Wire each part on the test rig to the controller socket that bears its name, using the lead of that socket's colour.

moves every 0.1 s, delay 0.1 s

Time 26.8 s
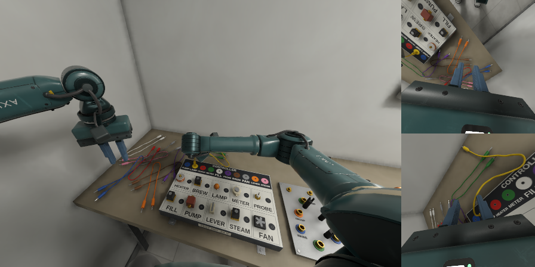C534 R498608373514573567559549436040e565566326 L438574321500600500406500466022e387526266 E480534

R513501523507528524500
R514503523507527524500
R515503523508527524500e505508496
R515503523508526523500e505502498
R515504522508526523500e504502498
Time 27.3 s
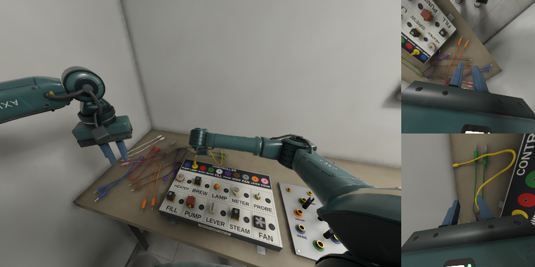C534 R505609384517570569501570429040e567570324 L438575321500600500406500466022e387526266 E480534

R516504522509526524500e504500499
R517504523509526524500e504497500
R517505523509526524500e503495501
R517506522510525524500e502499500
R517506522510525524500e502500499
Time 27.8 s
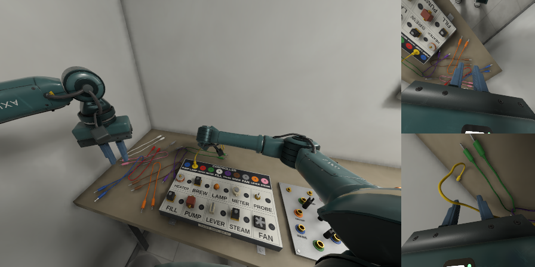C534 R515612398522566572434564461040e569569324 L438574321500600500406500466022e387526266 E480534

R517507521510525524500e501498500
R518507521511524524500e500497501
R518508521511524525500e500495502
R518508521511523525500e499494502
R517509519511522523500e497496502
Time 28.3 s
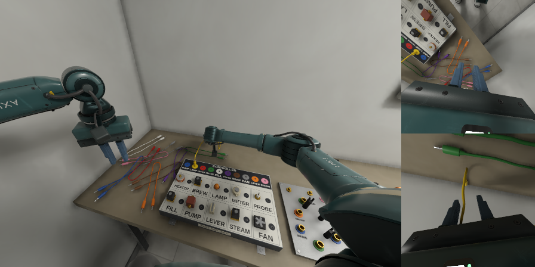C534 R525615409526562574405529510040e569567324 L438574321500600500406500466022e387526266 E480534

R515512516509518519500e494497503
R511514513507513514500e493499502
R506513509504507508500e494500501
R503510505501503503500e495503500
R502505502500502501500
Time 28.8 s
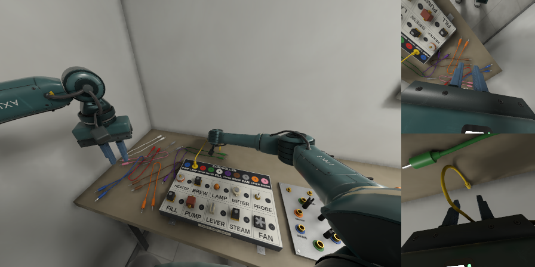C534 R531622416529558576406500535040e567567326 L438575321500600500406500466022e387526266 E480534

hold
hold
R502503506499498500482
R502507511499496500500
R502512514500495499500
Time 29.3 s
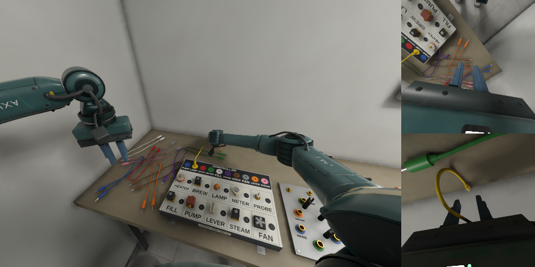C534 R531623418527559576406500533031e566568325 L438575321500600500406500466022e387526266 E480534

R503516514500494499500
R504517510
R506516507499500500500
R506512505
R507508504e494499502
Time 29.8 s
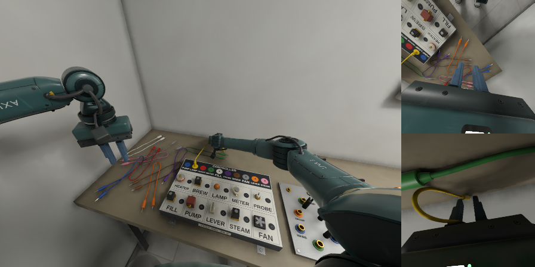C534 R530631422520558579403500524023e563571325 L438575321500600500406500466022e387526267 E480534

hold
R507502506499503500490
R507501505499503500490
R508501505499503499490
R508501505499503499493
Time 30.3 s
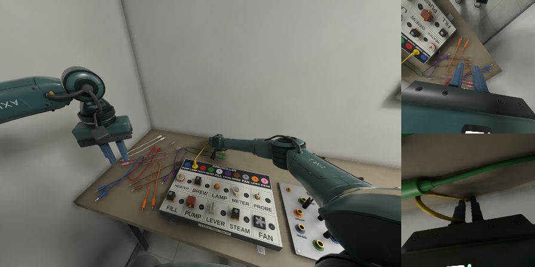C534 R530632422519558579403499524014e563570325 L438574321500600500406500466022e387526267 E480534

R507501504499503499493
R507502504499504499494
R507500505499504500494
R507493505499503500494
R508485505
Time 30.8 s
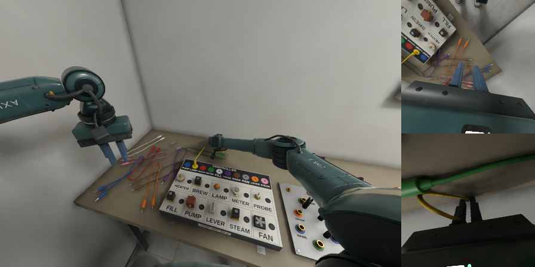C534 R530631422519559579403499524011e563570325 L438574321500600500406500466022e387526267 E480534

R507481505
R507481505500503499500
R506488505
R507496504
hold
